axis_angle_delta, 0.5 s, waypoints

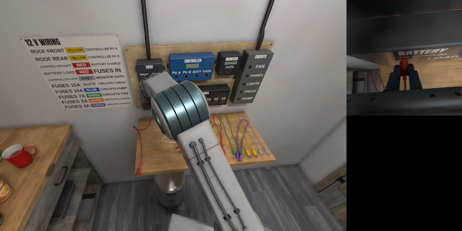R 612 438 1042, 49 19 -85, 36 -93 0, 15. Base. Head 15 43. Camera 2 170 1577, 71 18 -68, 25 -97 0

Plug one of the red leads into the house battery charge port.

position: -0.3 0.0 0.1; rotation: -0.28 0.96 0.01 0.5; gripper: 0.0
base: 0.0 0.0 0.0
